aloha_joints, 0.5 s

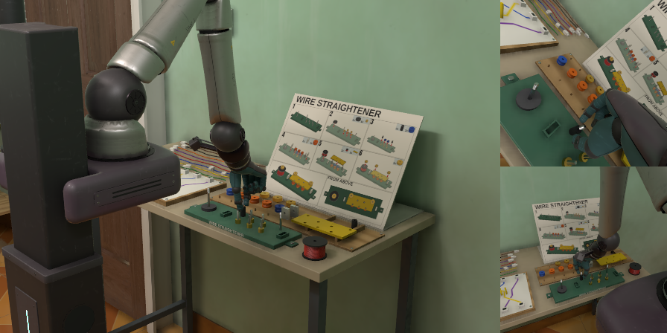R joints -8 51 -6 124 -24 -34 10, 464 67 40, 0 0 -100, 94 35 0, 11, tips 15 28 125, 15 66 126, 6 43 73, -10 40 66, -22 40 58. Torso joints 767. Base. Camera -634 -1068 632, 67 68 -30, 71 -70 0
[-0.145, 0.893, -0.105, 2.170, -0.417, -0.600, 0.172, 0.12, 0.015, 0.028, 0.125, 0.015, 0.066, 0.126, 0.006, 0.043, 0.073, -0.010, 0.040, 0.066, -0.022, 0.040, 0.058, 0.767, 0.000, 0.000, 0.000]

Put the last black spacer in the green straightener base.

[0.104, 0.846, -0.058, 2.050, -0.638, -0.447, 0.305, 0.12, 0.015, 0.028, 0.125, 0.015, 0.066, 0.126, 0.006, 0.044, 0.074, -0.010, 0.040, 0.066, -0.021, 0.039, 0.060, 0.767, 0.000, 0.000, 0.000]
